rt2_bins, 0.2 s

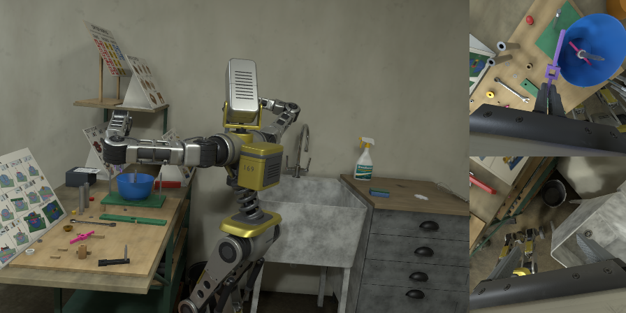R 308 -349 298, 0 0 -100, 0 -100 0, 110. L 439 275 190, -1 0 -100, -43 -90 0, 5. Base. Camera -757 1244 580, 54 -82 -20, -82 -56 9

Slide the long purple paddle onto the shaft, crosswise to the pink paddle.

0 128 128 128 128 128 128 0 136 104 130 128 128 79 255 128 128 128
